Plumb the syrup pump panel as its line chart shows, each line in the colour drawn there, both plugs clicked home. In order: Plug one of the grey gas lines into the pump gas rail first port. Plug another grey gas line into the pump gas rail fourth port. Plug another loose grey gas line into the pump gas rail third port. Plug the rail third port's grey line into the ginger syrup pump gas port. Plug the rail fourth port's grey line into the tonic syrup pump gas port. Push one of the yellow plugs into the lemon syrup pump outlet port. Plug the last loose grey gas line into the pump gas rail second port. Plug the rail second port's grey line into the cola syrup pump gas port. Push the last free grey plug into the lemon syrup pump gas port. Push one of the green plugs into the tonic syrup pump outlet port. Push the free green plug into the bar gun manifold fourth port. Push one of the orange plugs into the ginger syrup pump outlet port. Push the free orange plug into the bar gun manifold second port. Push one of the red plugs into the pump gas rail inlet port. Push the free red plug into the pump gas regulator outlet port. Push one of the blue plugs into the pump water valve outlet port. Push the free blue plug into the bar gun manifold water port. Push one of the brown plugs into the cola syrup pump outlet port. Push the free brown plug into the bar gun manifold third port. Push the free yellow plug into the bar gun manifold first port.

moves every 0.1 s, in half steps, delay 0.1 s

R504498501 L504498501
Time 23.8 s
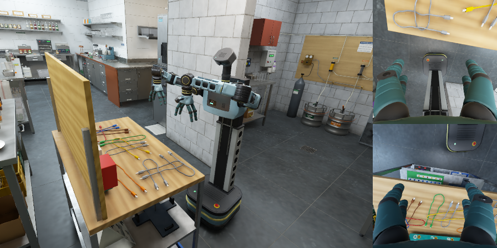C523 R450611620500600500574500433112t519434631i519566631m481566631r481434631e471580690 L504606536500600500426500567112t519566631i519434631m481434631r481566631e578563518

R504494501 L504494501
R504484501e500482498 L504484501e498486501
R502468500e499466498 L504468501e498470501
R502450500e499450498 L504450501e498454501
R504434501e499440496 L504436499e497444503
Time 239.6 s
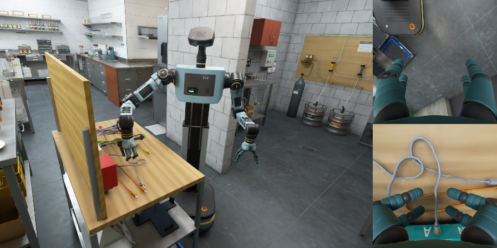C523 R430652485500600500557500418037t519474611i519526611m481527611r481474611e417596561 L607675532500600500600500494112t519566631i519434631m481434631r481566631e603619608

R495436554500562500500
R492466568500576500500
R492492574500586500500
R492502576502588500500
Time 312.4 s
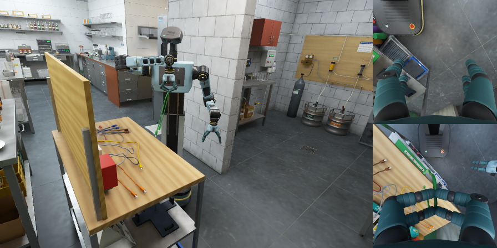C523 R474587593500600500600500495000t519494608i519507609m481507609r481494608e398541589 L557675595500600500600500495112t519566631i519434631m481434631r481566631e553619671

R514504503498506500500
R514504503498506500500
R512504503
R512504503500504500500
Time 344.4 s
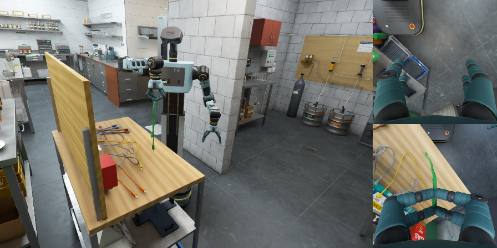C523 R460586536500600501600500501000t519494608i519506609m481507609r481494609e403543587 L557675595500600500600500495112t519566631i519434631m481434631r481566631e553619672

R518484478498466500500
R512488484498476500500
R509492490498484500500
R503496497498490500500
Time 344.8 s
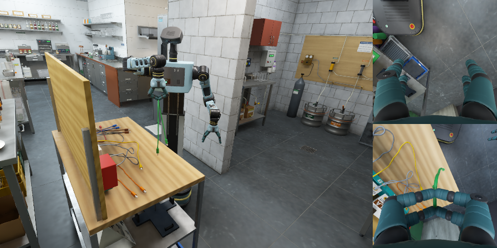C523 R464583532500600501598499520000t519494608i519506609m481507609r481494609e411542586 L557675595500600500600500495112t519566631i519434631m481434631r481566631e553619672

hold
hold
hold
hold
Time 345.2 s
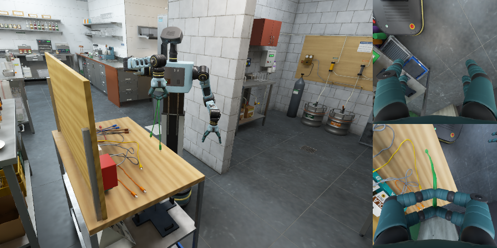C523 R464583531501600500597499523000t519494608i519506609m481507609r481494609e412542586 L557675595500600500600500495112t519566631i519434631m481434631r481566631e553619672

hold
R497498503
hold
hold
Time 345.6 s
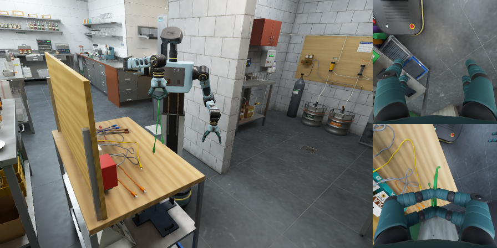C523 R464583531501600500597499523000t519494608i519506609m481507609r481494609e412542586 L557675595500600500600500495112t519566631i519434631m481434631r481566631e553619672

hold
R497498503
hold
hold
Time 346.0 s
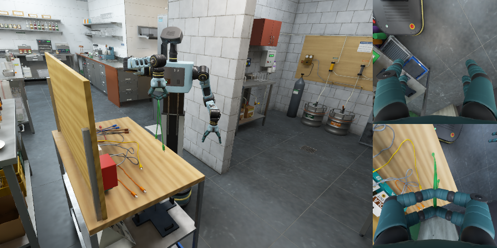C523 R464583531501600500597499523000t519494608i519506609m481507609r481494609e412542586 L557675595500600500600500495112t519566631i519434631m481434631r481566631e553619672

hold
hold
hold
hold
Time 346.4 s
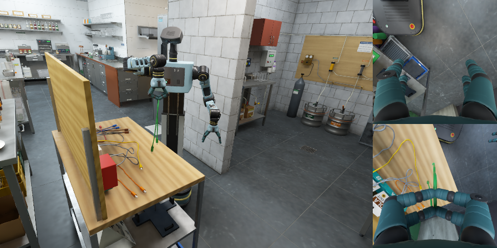C523 R464583531501600500597499523000t519494608i519506609m481507609r481494609e411542586 L557675595500600500600500495112t519566631i519434631m481434631r481566631e553619672

hold
hold
hold
hold
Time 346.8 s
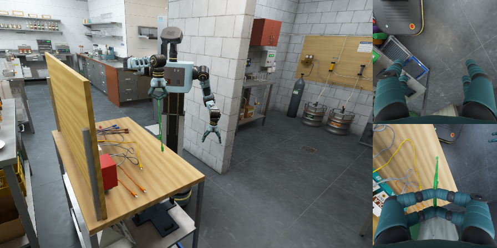C523 R464583531501600500597499523000t519494608i519506609m481507609r481494609e411542586 L557675595500600500600500495112t519566631i519434631m481434631r481566631e553619672

hold
hold
hold
hold
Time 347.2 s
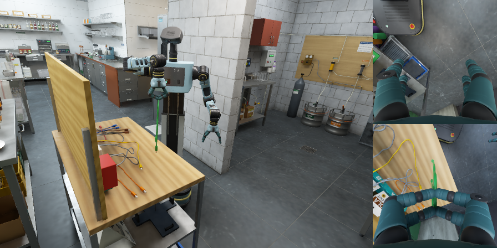C523 R464583531501600500597499523000t519494608i519506609m481507609r481494609e411542586 L557675595500600500600500495112t519566631i519434631m481434631r481566631e553619672

hold
hold
hold
hold
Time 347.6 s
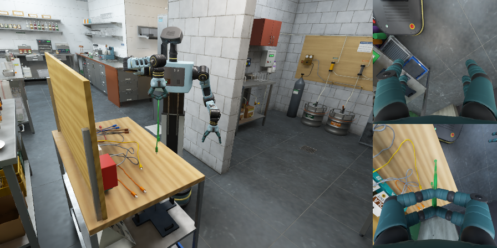C523 R464583531501600500597499523000t519494608i519506609m481507609r481494609e411542586 L557675595500600500600500495112t519566631i519434631m481434631r481566631e553619672

hold
hold
hold
hold
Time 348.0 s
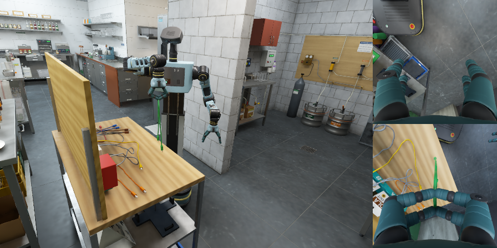C523 R464583531501600500597499523000t519494608i519506609m481507609r481494609e411542586 L557675595500600500600500495112t519566631i519434631m481434631r481566631e553619672

hold
hold
hold
hold
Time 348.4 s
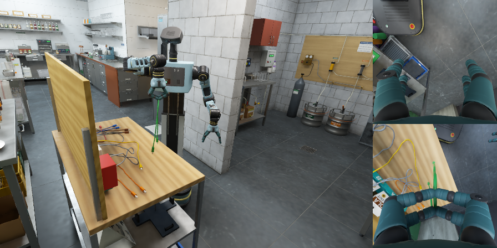C523 R464583531501600500597499523000t519494608i519506609m481507609r481494609e411542586 L557675595500600500600500495112t519566631i519434631m481434631r481566631e553619672

hold
hold
hold
hold
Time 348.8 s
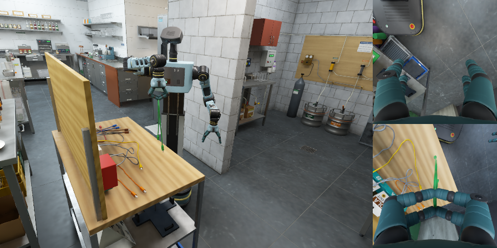C523 R464583531501600500597499523000t519494608i519506609m481507609r481494609e411542586 L557675595500600500600500495112t519566631i519434631m481434631r481566631e553619672

hold
hold
hold
hold
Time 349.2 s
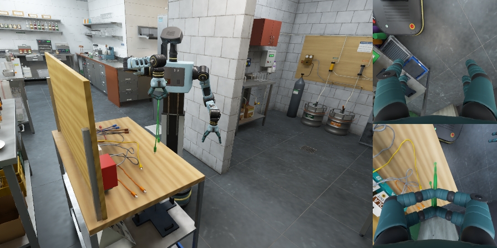C523 R464583531501600500597499523000t519494608i519506609m481507609r481494609e411542586 L557675595500600500600500495112t519566631i519434631m481434631r481566631e553619672

hold
hold
hold
hold
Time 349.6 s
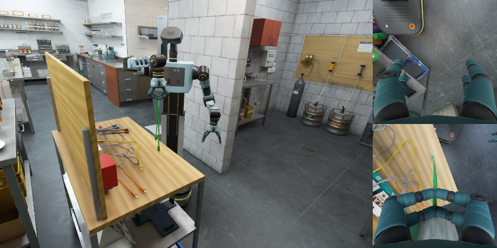C523 R464583531501600500597499523000t519494608i519506609m481507609r481494609e411542586 L557675595500600500600500495112t519566631i519434631m481434631r481566631e553619672

hold
hold
hold
hold
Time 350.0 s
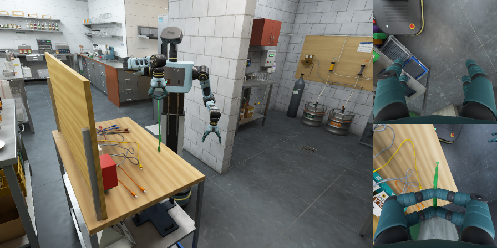C523 R464583531501600500597499523000t519494608i519506609m481507609r481494609e411542586 L557675595500600500600500495112t519566631i519434631m481434631r481566631e553619672

hold
hold
hold
hold
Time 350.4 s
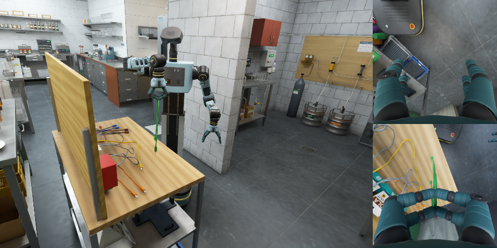C523 R464583531501600500597499523000t519494608i519506609m481507609r481494609e411542586 L557675595500600500600500495112t519566631i519434631m481434631r481566631e553619672

hold
hold
R501514502
R503530505
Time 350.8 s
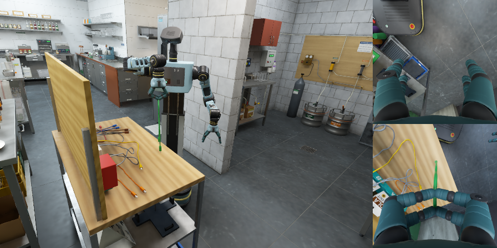C523 R464583531501600500597499523000t519494608i519506609m481507609r481494609e411542586 L557675595500600500600500495112t519566631i519434631m481434631r481566631e553619672

R501558513500504502500
R494578523500510502500
R482586541500518500500e444534501
R467582558500524500500e426526509
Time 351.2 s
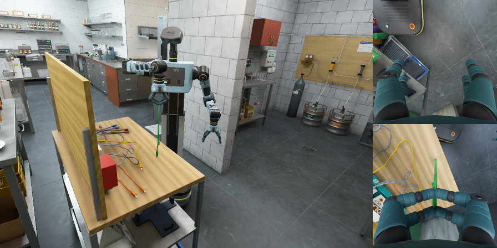C523 R464593533499600500598501520000t519494608i519506609m481507609r481494609e409546585 L557675595500600500600500495112t519566631i519434631m481434631r481566631e553619672

R458572572500528498500
R452566579500532498500
R447562582502534499500
R445560581502536500500
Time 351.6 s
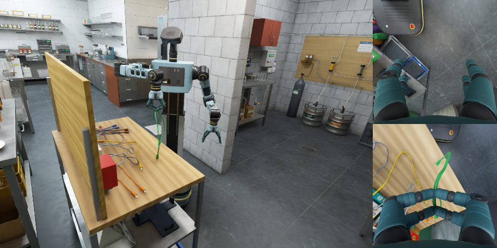C523 R458605544500600499600500504000t519494608i519506609m481506609r481494609e396550587 L557675595500600500600500495112t519566631i519434631m481434631r481566631e553619672

R445558583502536500500
R445556583502536500500
R445556583502536500500
R443556581502536500500
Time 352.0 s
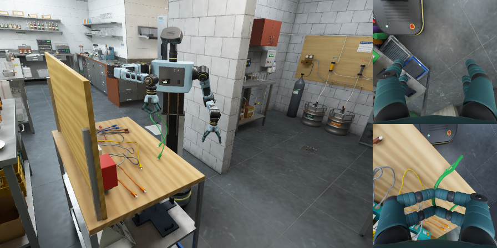C523 R449615558500600499599500483000t519494608i519506609m481506609r481494609e383554593 L557675595500600500600500495112t519566631i519434631m481434631r481566631e553619672

R446560580502534500500
R446560578502534500500e442518546
R446562578502532500500
R447564576502532500500
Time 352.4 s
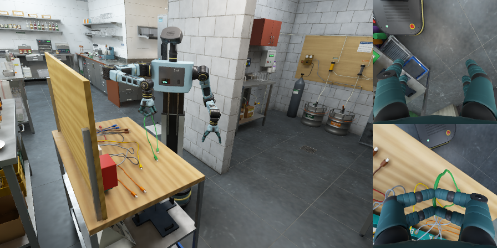C523 R440625570500600499593500464000t519494608i519506609m481507609r481494609e372558600 L557675595500600500600500495112t519566631i519434631m481434631r481566631e553619672

R449566576502530500500
R449566576502530500500
R452570573500530500500
R452572571500530500500
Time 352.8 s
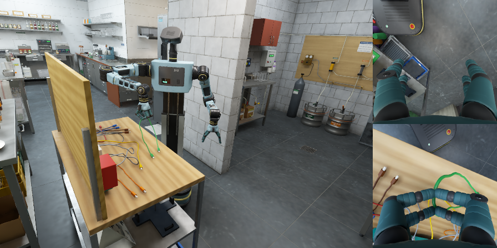C523 R432635581500600500587500450000t519494608i519506609m481507609r481494609e363562609 L557675595500600500600500495112t519566631i519434631m481434631r481566631e553619671

R455578565500530500500
R456582561500530500500
R459586558500530500500
R462588555500528500500e485524536
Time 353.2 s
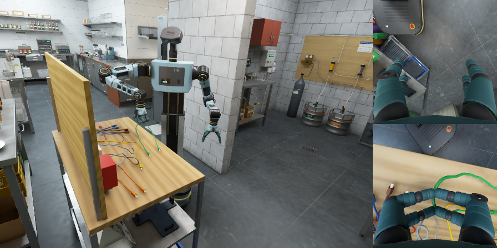C523 R424650593500600500575500434000t519494608i519506609m481507609r481494609e357567618 L557675595500600500600500495112t519566631i519434631m481434631r481566631e553619671

R468578546500526500500
R472566539500520500500
R480550530500516500500
R484536523500512500500
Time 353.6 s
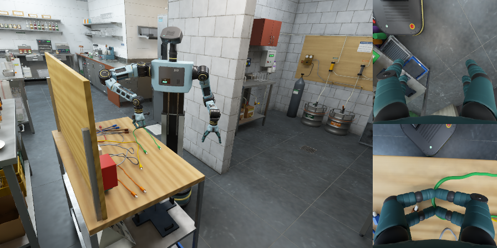C523 R418662600500600500565500424000t519494608i519506609m481507609r481494609e355571623 L557675595500600500600500495112t519566631i519434631m481434631r481566631e553619671

R492520515
hold
R499502504
hold
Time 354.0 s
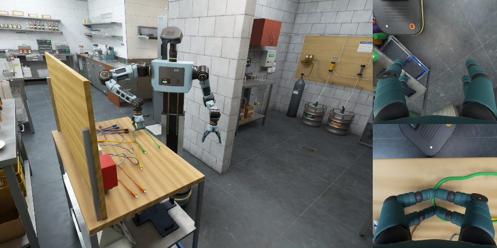C523 R417666602500600500562500421000t519494608i519506609m481507609r481494609e355573625 L557675595500600500600500495112t519566631i519434631m481434631r481566631e553619671

hold
hold
hold
R502500500
R504500499
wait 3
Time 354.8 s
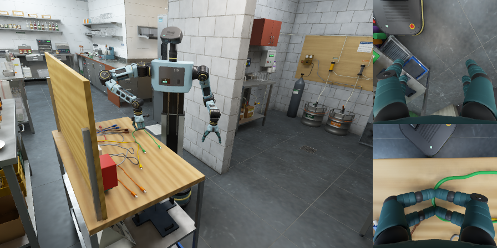C523 R417666602500600500562500421000t519494608i519506609m481506609r481494609e355573624 L557675595500600500600500495112t519566631i519434631m481434631r481566631e553619671

hold
Rt500512491i500482484m500482484r500518484
Rt500497508i500497505m500497505r500503505
Rt500476519i500520517m500520517r500478518
Rt500467518i500535518m500535518r500463519
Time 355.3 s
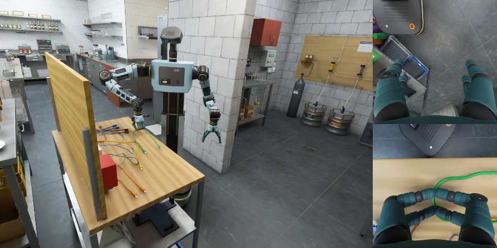C523 R417666602500600500562500421000t519494611i519507611m481507611r481494610e355573624 L557675595500600500600500495112t519566631i519434631m481434631r481566631e553619671

Ri500534514m500534514r500464514
Rt500482503i500523506m500523506r500478505
Rt500492501
R500498502i500504500m500504500
